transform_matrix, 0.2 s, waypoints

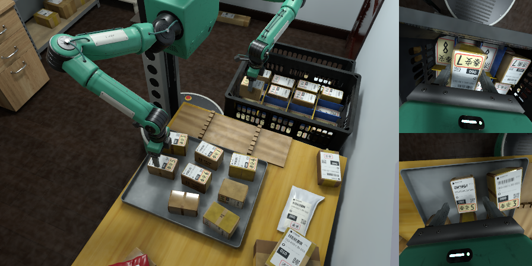R 290 -599 868, -1 0 -100, -21 98 0, 83. L 423 8 810, -1 0 -100, -11 99 0, 67. Base. Camera 771 -1138 1916, -30 53 -79, 87 49 0
right matrix: -0.978 -0.209 -0.009 0.290 -0.209 0.978 -0.001 -0.599 0.009 0.001 -1.000 0.868; gripper: 0.083
left matrix: -0.994 -0.110 -0.008 0.423 -0.110 0.994 0.001 0.008 0.008 0.001 -1.000 0.810; gripper: 0.067
base: 0.000 0.000 0.000

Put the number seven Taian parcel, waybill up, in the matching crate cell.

right matrix: -0.978 -0.209 -0.009 0.290 -0.209 0.978 0.000 -0.599 0.009 0.002 -1.000 0.851
left matrix: -0.993 -0.118 -0.008 0.422 -0.118 0.993 0.002 0.008 0.008 0.003 -1.000 0.795; gripper: 0.063
